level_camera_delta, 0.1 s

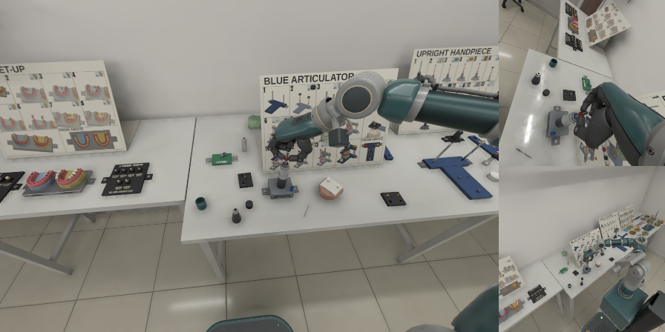R 94 376 350, 0 100 0, -93 0 38, 2, tips 18 34 106, 18 57 108, 7 44 69, -10 41 61, -22 40 55. Base. Head -6 49. Camera 519, 0 75 66, 100 0 0

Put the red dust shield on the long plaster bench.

R500477500500500500498t500501499i500497499m500500500r500500500l501500501 B500500500
